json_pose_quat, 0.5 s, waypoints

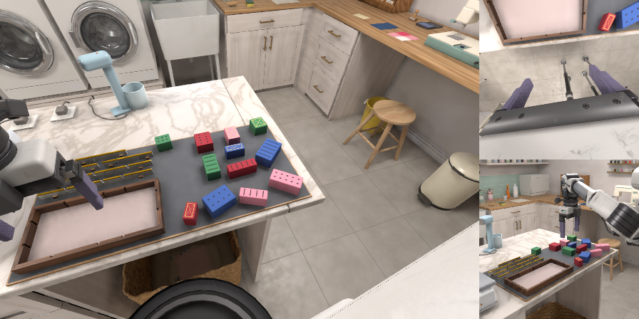R 504 154 1148, 0 0 -100, 0 -100 0, 110. Base. Head -25 48. Camera 242 -33 1452, 61 -28 -74, -42 -91 0
{"arm": {"position": [0.504, 0.154, 1.148], "rotation": [0.000, -1.000, 0.000, 0.000], "gripper": 0.110}, "base": [0.000, 0.000, 0.000], "head": [-0.432, 0.839]}

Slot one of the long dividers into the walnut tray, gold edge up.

{"base": [0.032, 0.028, -0.122]}
